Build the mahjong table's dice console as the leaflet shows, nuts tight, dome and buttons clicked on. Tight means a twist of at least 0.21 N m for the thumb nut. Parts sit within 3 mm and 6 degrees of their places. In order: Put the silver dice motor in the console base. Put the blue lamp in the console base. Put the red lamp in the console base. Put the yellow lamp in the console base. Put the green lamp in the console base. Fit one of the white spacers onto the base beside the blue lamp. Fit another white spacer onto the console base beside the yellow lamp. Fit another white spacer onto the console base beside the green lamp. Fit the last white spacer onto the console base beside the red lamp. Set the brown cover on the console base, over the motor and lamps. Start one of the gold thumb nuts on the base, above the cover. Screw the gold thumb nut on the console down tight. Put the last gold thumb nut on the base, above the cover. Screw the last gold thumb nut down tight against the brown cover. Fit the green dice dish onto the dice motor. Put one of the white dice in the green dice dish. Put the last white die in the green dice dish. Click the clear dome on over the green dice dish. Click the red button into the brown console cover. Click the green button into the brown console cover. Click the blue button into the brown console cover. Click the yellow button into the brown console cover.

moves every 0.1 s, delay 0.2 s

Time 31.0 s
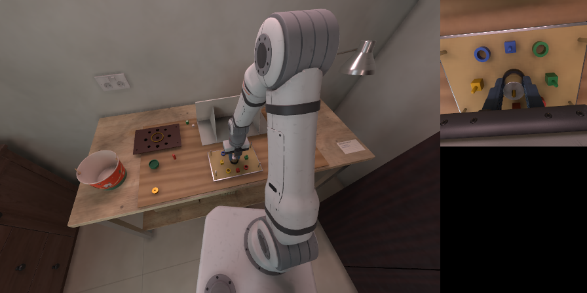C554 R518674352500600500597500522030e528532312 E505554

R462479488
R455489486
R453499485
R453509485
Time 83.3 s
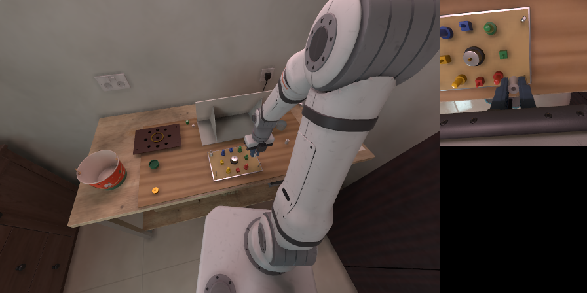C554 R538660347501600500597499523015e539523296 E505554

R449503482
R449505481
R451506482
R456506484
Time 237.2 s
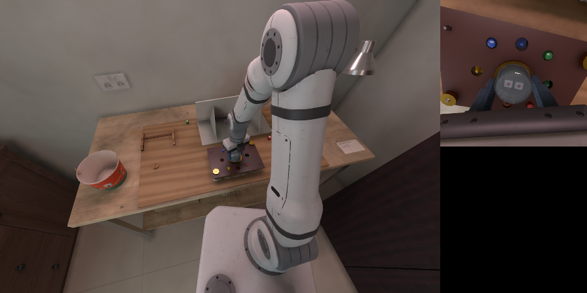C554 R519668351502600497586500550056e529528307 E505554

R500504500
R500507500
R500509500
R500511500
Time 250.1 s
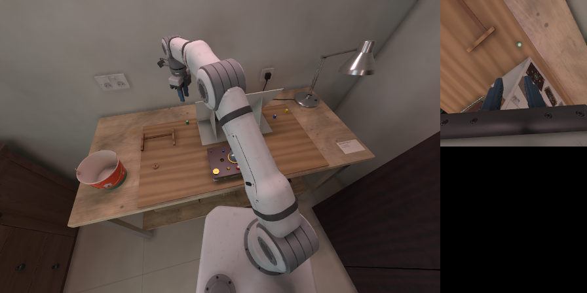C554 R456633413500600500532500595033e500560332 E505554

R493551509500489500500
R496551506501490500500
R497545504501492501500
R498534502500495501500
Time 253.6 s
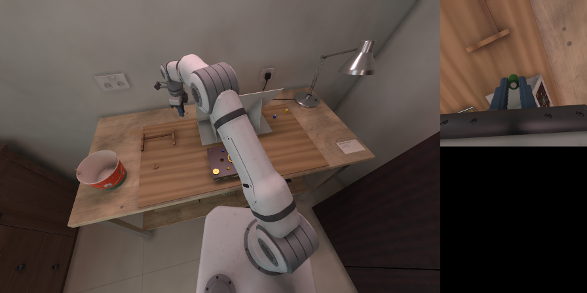C554 R451648403500600501511499599016e497560330 E505554

R517478456499504500500
R522482456500505500500
R529487459500505499500
R534492462499505499500
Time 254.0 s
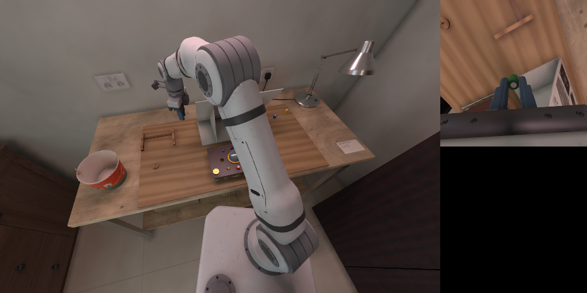C554 R457637385499600500518500598016e503542315 E505554

R538497466499506500500
R541500468500506500500
R543503471500505500500
R544505474499505499500
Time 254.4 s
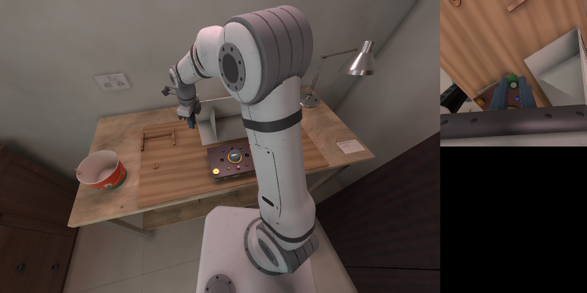C554 R472634369499600501526500597016e514529301 E505554

R546508478499506499500
R547510480500506500500
R548512483500505500500
R548514486500505499500
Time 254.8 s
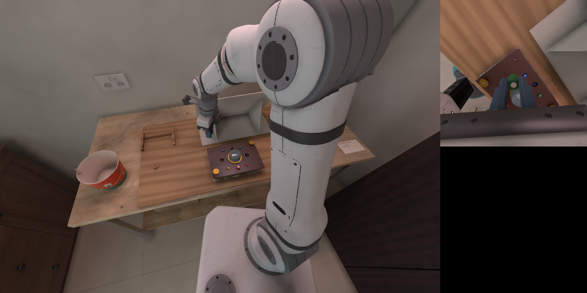C554 R492637358500600500534500594016e524523291 E505554

R548516490500505499500
R548518493500505499500
R547522498500504499500
R544526504500504499500
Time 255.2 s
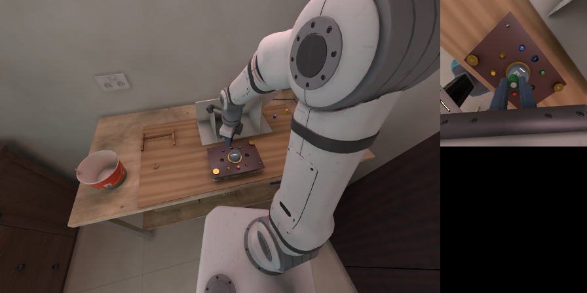C554 R513644352499600500541500591016e532520287 E505554

R538532508500503500500
R530536510500503500500
R518534507500502499500
R507526504500501499500
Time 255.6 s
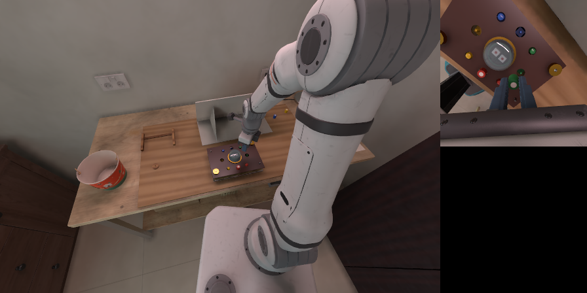C554 R531656353499600500546500589016e536522295 E505554

R501516501
R500508500
hold
hold
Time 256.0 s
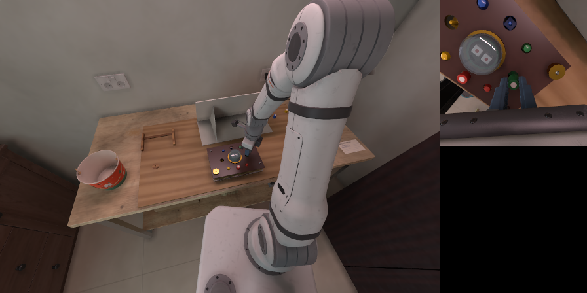C554 R534666355500600500547500588016e537527306 E505554

hold
R499501500
R499503500
R499505500
R500506500
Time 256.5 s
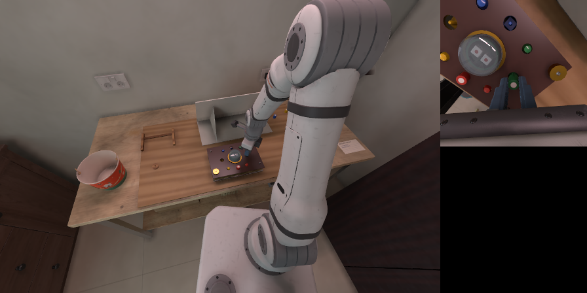C554 R534667355500600500547500588016e537528307 E505554

R500507500
R500508500
R500507500
R500507500
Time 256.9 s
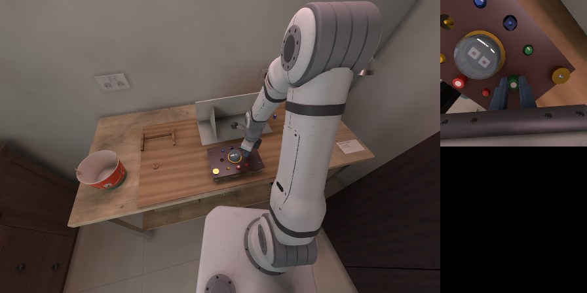C554 R534670355500600500547500588016e537529309 E505554

R499509500
R499511500
hold
R500509500
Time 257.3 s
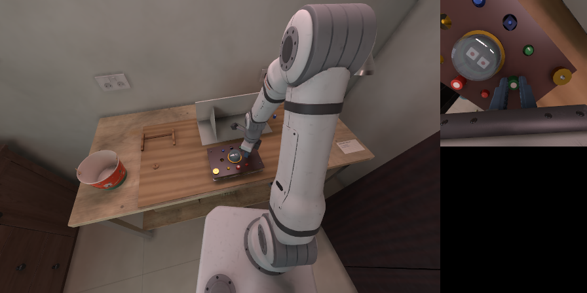C554 R534671355500600500547500588017e537530311 E505554

hold
hold
R500503500
R500499500
R500498500
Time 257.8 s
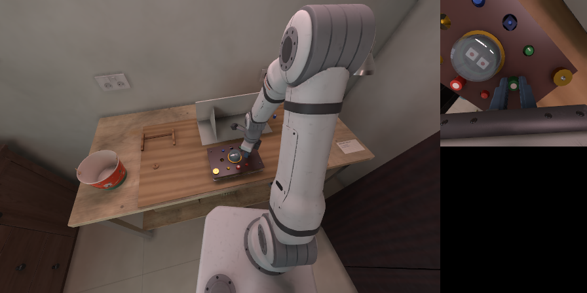C554 R534671355500600500547500588016e537530311 E505554

hold
hold
R500498500500500500517
hold
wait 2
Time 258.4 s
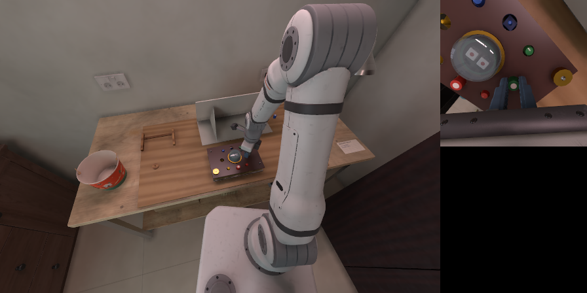C554 R534671355500600500547500588016e537530310 E505554

hold
hold
R500493501
R502480502
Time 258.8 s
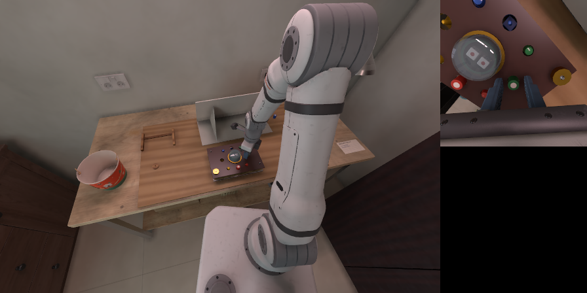C554 R534670355500600500547500588033e537530310 E505554

R508472510501500501500
R518472523501501502500
R526479534501501503500
R531488539502501503500
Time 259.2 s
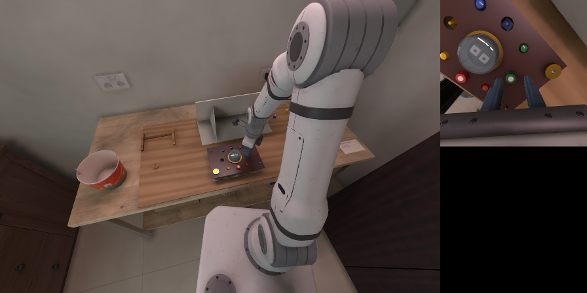C554 R536663357499600501547500588033e538527305 E505554

R534497539502501503500
R535503539502501504500
R536508538503501504500
R536512536503501504500
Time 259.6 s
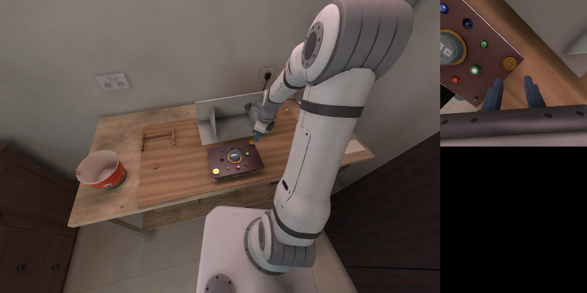C554 R548657373495600503549500587033e545529309 E505554

R535514536503501504500
R534515537503501504500
R532514539503501504500
R530513540503501504500
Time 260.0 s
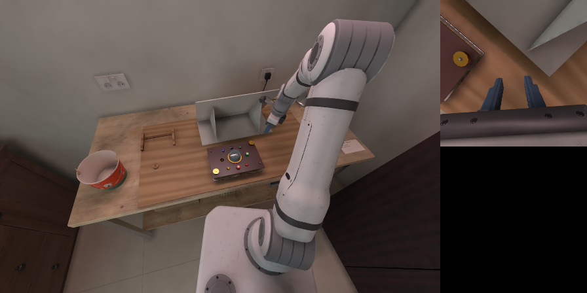C554 R564662389488599506550500587033e555538321 E505554

R527511543503501503500
R524509546503501503500
R520506548502500503500
R517504548502500502500
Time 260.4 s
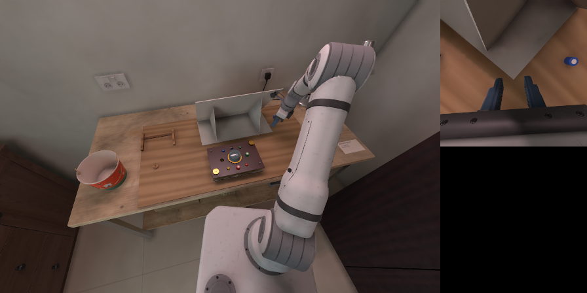C554 R577668407482598510551500586033e564551332 E505554

R513502543502501501500
R509500533501501501500
R505499521
R502499509501500500500
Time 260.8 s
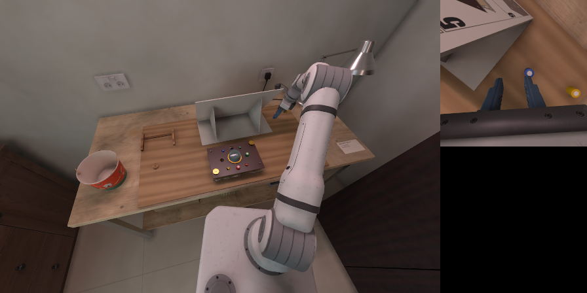C554 R585670427479597512552500586033e570568342 E505554

hold
hold
hold
R500510500
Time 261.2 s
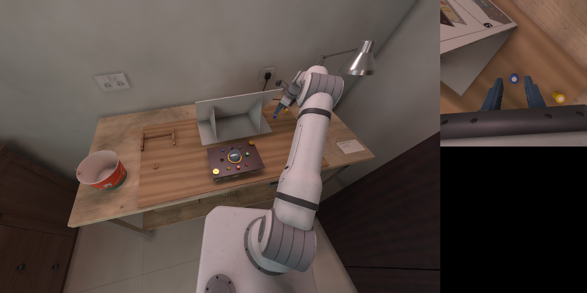C554 R586670432478597513552500586033e571573345 E505554

R500520500
R500523501
R500519501
R500510500
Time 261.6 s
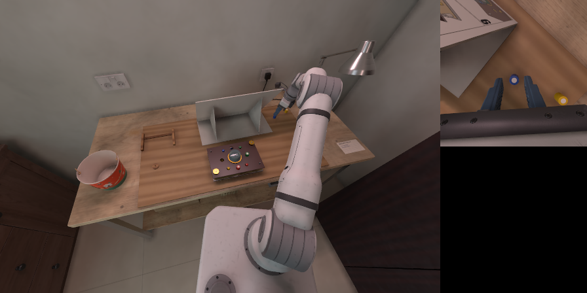C554 R586674432478597513552500586033e571575346 E505554

hold
hold
hold
hold
R500500499500500500467
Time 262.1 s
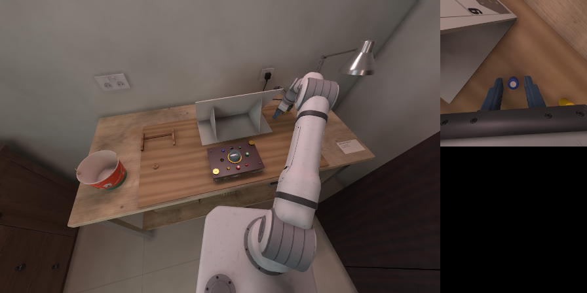C554 R586679433478597513552500586033e571579347 E505554

hold
R500499500
hold
hold
hold
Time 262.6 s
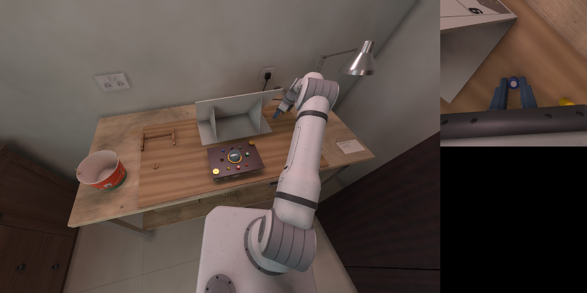C554 R586679433478597513552500586017e571578347 E505554

R499498498
R498494495
R494490486
R487489471500501500500
R481487460500502500500
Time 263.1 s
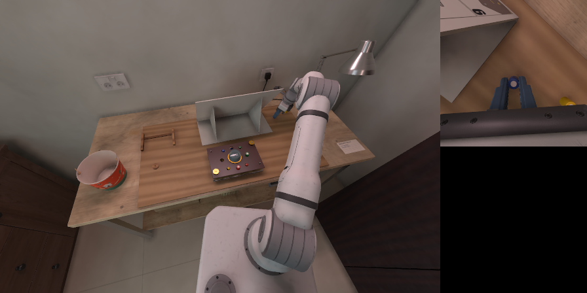C554 R586678432478597513552500586016e571577346 E505554

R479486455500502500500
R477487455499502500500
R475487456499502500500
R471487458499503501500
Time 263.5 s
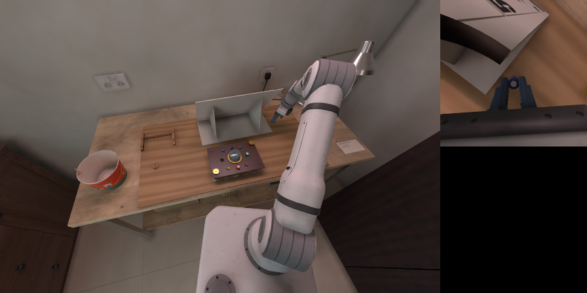C554 R579673416479597515554499584016e567559338 E505554

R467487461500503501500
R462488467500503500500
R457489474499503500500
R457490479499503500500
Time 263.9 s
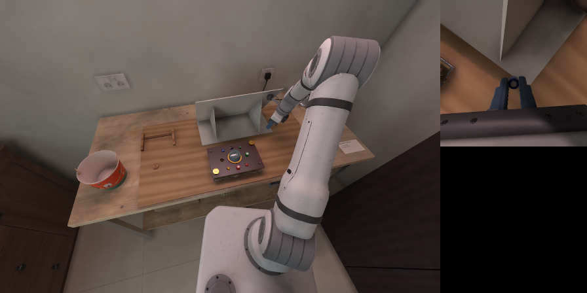C554 R566667398479597515558499582007e560544326 E505554

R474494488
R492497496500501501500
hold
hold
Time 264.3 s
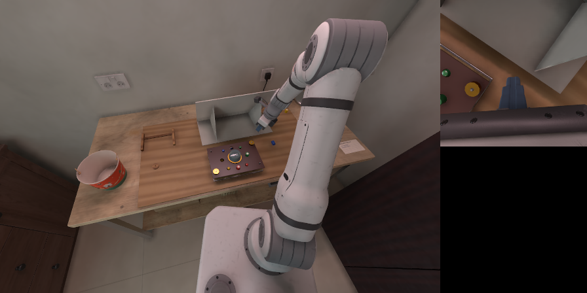C554 R551663389480597516561499579000e551536319 E505554

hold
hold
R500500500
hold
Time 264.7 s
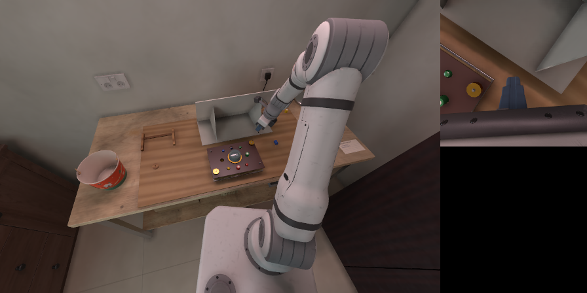C554 R550663389480597516561500579000e551536319 E505554

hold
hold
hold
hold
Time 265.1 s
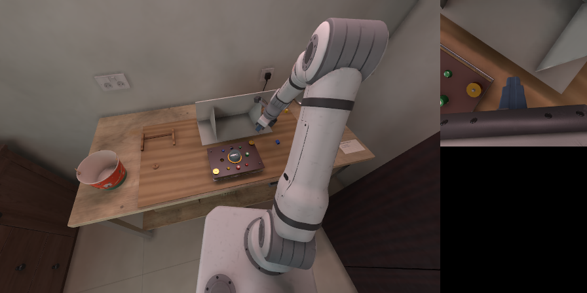C554 R550663389479597516561500579000e551536319 E505554

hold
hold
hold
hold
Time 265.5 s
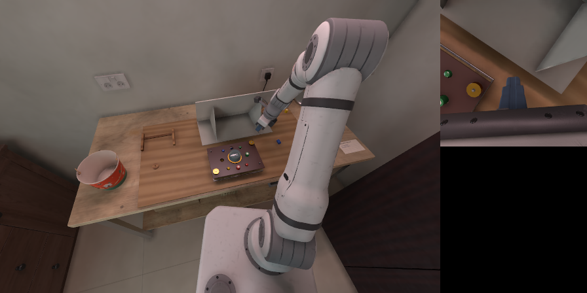C554 R550663389479597516561500579000e551536319 E505554

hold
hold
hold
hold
